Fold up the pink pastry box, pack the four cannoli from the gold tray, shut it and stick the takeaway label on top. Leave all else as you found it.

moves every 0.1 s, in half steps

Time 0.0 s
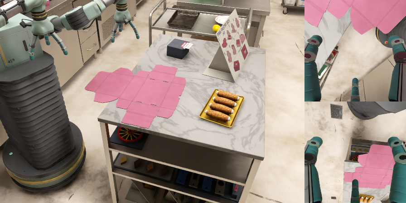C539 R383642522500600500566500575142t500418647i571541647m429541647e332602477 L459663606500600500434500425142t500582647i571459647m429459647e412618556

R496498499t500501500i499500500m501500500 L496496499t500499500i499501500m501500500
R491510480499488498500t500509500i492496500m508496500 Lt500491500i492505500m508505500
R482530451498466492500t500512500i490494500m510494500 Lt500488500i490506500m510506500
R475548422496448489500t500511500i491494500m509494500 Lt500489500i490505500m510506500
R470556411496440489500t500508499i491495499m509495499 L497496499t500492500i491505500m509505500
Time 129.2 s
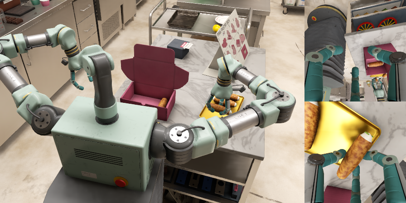C539 R576697487499600500450500413036t500470646i519514644m481514644e605641422 L427675504533594489500511599061t500538646i533481647m467481647e350620470

R462414500496542508500
R438422503497554509500
R412432507495562510500
R397440512495564510500
R392454516495564510500
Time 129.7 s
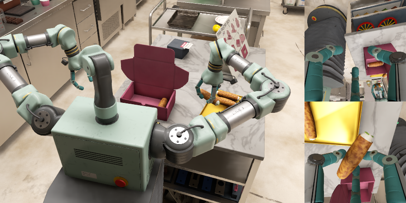C539 R559682489492600499419493442036t500470646i519514644m481514644e601635429 L427675504533594489500511599061t500538646i533481647m467481647e350620470

R388468519495562510500
R379482528497558509500
R365492539497554509500
R357498546497552509500
R353500547497550509500
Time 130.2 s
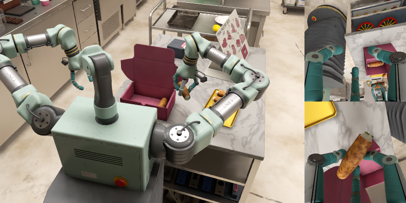C539 R531679497485599501403486482036t500470646i519514644m481514644e590637446 L427675504533594489500511599061t500538646i533481647m467481647e350620470

R353502547497548509500
R354504549499546509500
R356508548498546507500
R356512548498544507500
R356516550498542507500
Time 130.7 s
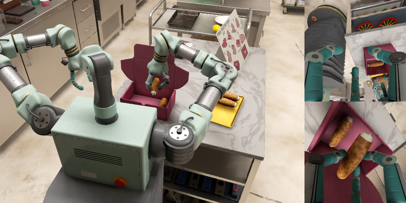C539 R501681508481598504403481513036t500470646i519514644m481514644e568641466 L427675505533594489500511599061t500538646i533481647m467481647e350620470

R367518549499540509500
R408512534500528506500
R457504516
hold
hold
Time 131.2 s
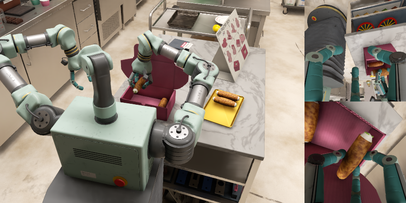C539 R482684515479597507408478531035t500470646i519514644m481514644e553644474 L427675504533594489500511599061t500538646i533481647m467481647e350620470

hold
hold
hold
R492542501
R484584503
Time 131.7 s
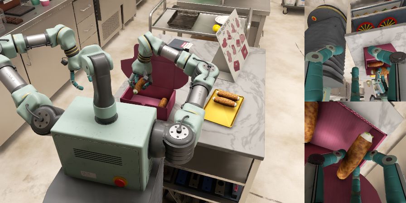C539 R482687515479597507408477531035t500470646i519514644m481514644e553645474 L427675504533594489500511599061t500538646i533481647m467481647e350620470

R478612503
R478604505
R482580504
R487558500
R496528499t500505499i500497500m500497500
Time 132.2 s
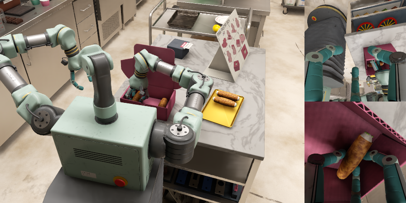C539 R477707516479597507408478531036t500470646i519514644m481514644e550659475 L427675505533594489500511599061t500538646i533481647m467481647e350620470

R499510498t500499500i506501501m494501501
Rt500496500i510503502m490503502
R501498497t500496500i511504502m489504502
Rt500496501i510504502m490504502
Ri504502501m496502501
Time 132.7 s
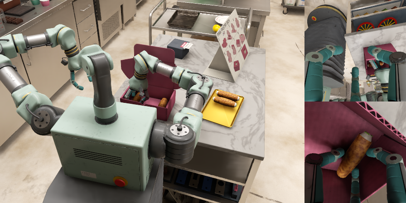C539 R477708516479597507408477531055t500465647i531518647m469518647e549661475 L427675504533594489500511599061t500538646i533481647m467481647e350620470

Rt500499500i501500500m499500500
Rt500501500
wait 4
R503498497
hold
hold
R503496497
hold
hold
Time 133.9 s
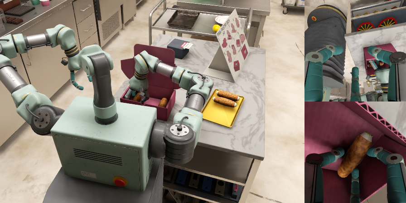C539 R478708516479597507408477531055t500465647i531518647m469518647e550661475 L427675504533594489500511599061t500538646i533481647m467481647e350620470

R505480496
R509462495
R515438493
R517424493m501500500
R520410491
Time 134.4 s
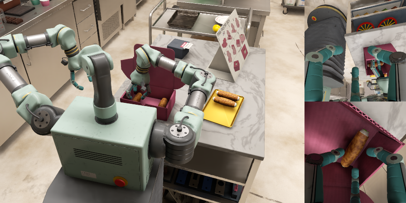C539 R480699516479597507408477531055t500465647i531518647m469518647e551655475 L427675505533594489500511599061t500538646i533481647m467481647e350620470

R527408487500498500500t500496500i503502500m497502500
R563426474501488497500
R604452458502476493500
R637474448502466493500
R646482443501462491500
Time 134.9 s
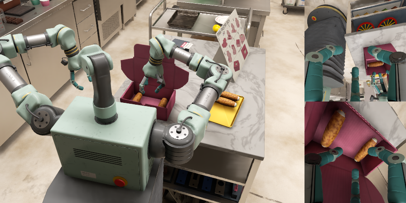C539 R499685508481598506403480517062t500461647i534520647m466520647e565644469 L427675504533594489500511599061t500538646i533481647m467481647e350620470

R644486444503460491500
R642488446503458491500
R643490448503458491500
R645492447503456489500
R645494447503454489500
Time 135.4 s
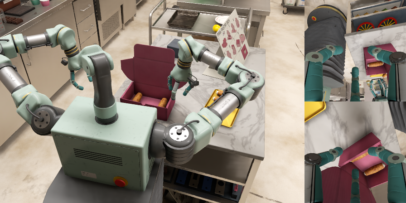C539 R531683497487599504402487484062t500461647i534520647m466520647e588639450 L427675504533594489500511599061t500538646i533481647m467481647e350620470

R644496450505452488500
R636498459505448488500
R626500474504444486500
R620506502504440486500
R618512527506438486500
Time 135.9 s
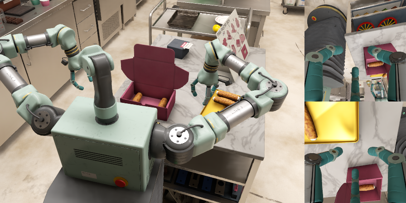C539 R560684491494600503416497446062t500461647i534520647m466520647e600636431 L427675504533594489500511599061t500538646i533481647m467481647e350620470

R618518555506438486500
R620520573508440485500
R615524585506440486500
R607524585506444486500
R574516560505460488500
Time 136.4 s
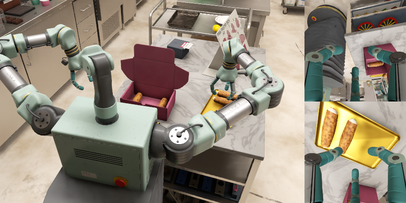C539 R586689508502600506448506415062t500461647i534520647m466520647e598635434 L427675505533594489500511599061t500538646i533481647m467481647e350620470

R537506530
hold
hold
R497498499
hold
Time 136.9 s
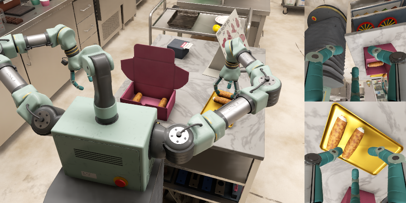C539 R589690510504600507453508412062t500461647i534520647m466520647e597635436 L427675504533594489500511599061t500538646i533481647m467481647e350620470

hold
R497498499
R496498499
R496498499
hold
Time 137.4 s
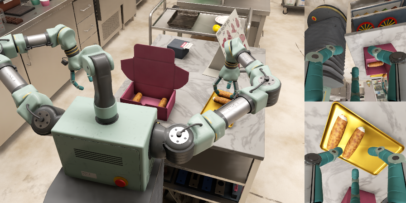C539 R589690510504600507453508412062t500461647i534520647m466520647e597635436 L427675504533594489500511599061t500538646i533481647m467481647e350620470

hold
hold
R500532500501498502500
R503566503
R503580503500498500500
R505568503
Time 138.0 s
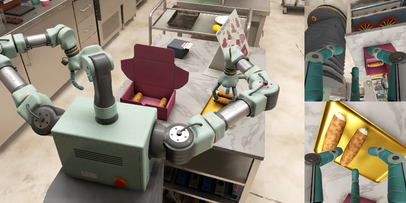C539 R589701511504600507454508412062t500461647i534520647m466520647e598640437 L427675504533594489500511599061t500538646i533481647m467481647e350620470

R503554501
R500546500
R500530500
hold
hold
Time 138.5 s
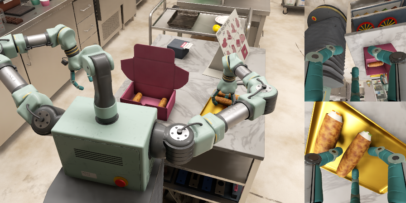C539 R589709512504600507454508412062t500461647i534520647m466520647e598645437 L427675504533594489500511599061t500538646i533481647m467481647e350620470

Rt500505500i496498500m504498500
Rt500513500i489494500m511494500
hold
Rt500502499i497498499m503498499
Rt500502497i496497497m504497497
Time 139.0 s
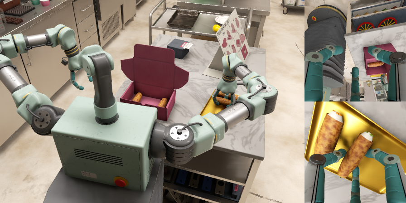C539 R589709512504600508454509412046t500468647i526516647m474516647e598645437 L427675504533594489500511599061t500538646i533481647m467481647e350620470

Rt500506497i493495496m507495496
hold
Rt500509498i492494498m508494498
Rt500509498
Ri493494498m506495498
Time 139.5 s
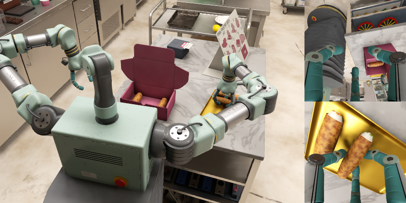C539 R589709512504600507454508412038t500470646i522514645m479514645e598645437 L427675504533594489500511599061t500538646i533481647m467481647e350620470

Rm506495498
hold
hold
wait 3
R499496496
hold
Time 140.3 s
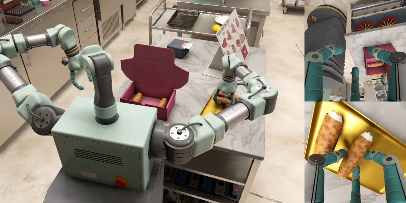C539 R589709512504600507454508412036t500470646i520514645m480514645e598645437 L427675504533594489500511599061t500538646i533481647m467481647e350620470

hold
R501496497
hold
hold
R499464498
R499432496
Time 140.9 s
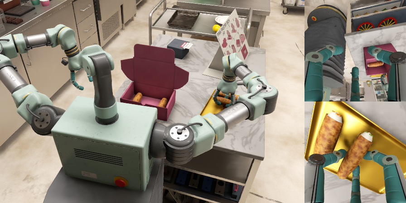C539 R590708512504600507454508412036t500470646i520514645m480514645e598645437 L427675504533594489500511599061t500538646i533481647m467481647e350620470

R494408494501510502500
R485410486501520502500
R460416467499534503500
R434424443499546503500
R409436426499550503500
